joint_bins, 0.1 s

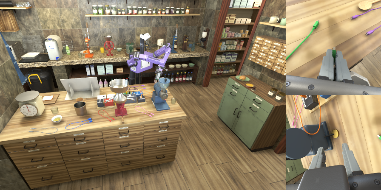R joints 133 19 50 90 64 112 -30, 562 -198 206, 22 -55 -80, -67 51 -54, 38. L joints 136 23 38 131 -18 7 131, 400 -34 86, 23 -71 -67, -95 -32 0, 8. Torso joints 761. Base. Camera 1797 -1650 1128, -61 59 -53, 69 73 1

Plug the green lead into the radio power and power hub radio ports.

127 124 128 125 127 134 146 104 128 128 128 128 128 128 128 0 128 128 128 128
